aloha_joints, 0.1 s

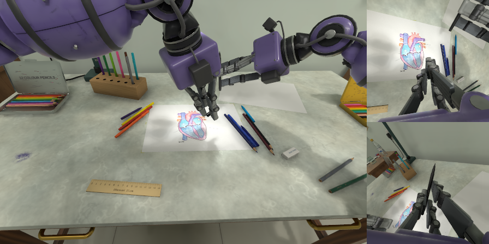R joints 94 89 -43 104 -70 40 18, 737 -142 123, 50 69 -53, 43 -73 -54, 7. L joints 131 58 -65 111 -85 81 101, 589 -67 103, 14 -32 -94, 28 -89 35, 5. Torso joints 175. Camera 262 -3 348, 75 -2 -67, -3 -100 0
[2.281, 1.017, -1.141, 1.933, -1.481, 1.405, 1.770, 0.04, 1.647, 1.547, -0.754, 1.822, -1.217, 0.702, 0.320, 0.06, 0.175]

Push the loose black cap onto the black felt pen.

[2.223, 1.132, -1.087, 1.922, -1.496, 1.295, 1.734, 0.03, 1.684, 1.531, -0.796, 1.877, -1.308, 0.672, 0.430, 0.00, 0.174]
